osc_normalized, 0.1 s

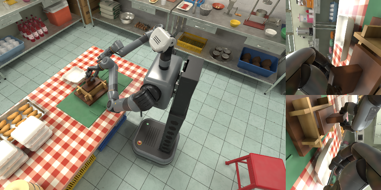R 643 -192 940, 67 -17 -73, 24 97 0, 34, tips 17 22 123, 26 72 125, 6 72 125, -13 41 67. L 623 24 928, 20 68 -70, -96 28 0, 16, tips 17 -30 123, 25 -62 124, 6 -62 124, -14 -42 57. Base. Camera -90 713 1920, 21 -57 -80, -93 -38 2

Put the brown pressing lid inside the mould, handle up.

[0.000, 0.000, 0.000, 0.000, 0.000, 0.000, 0.31, 0.000, 0.000, 0.000, 0.000, 0.000, 0.000, 0.000, 0.000, 0.000, 0.000, 0.000, 0.000, 0.009, 0.003, -0.006, -0.013, 0.004, -0.010, 0.98, 0.000, 0.000, 0.000, 0.000, 0.000, 0.000, 0.000, 0.000, 0.000, 0.000, 0.000, 0.000, 0.000, 0.000, 0.000]
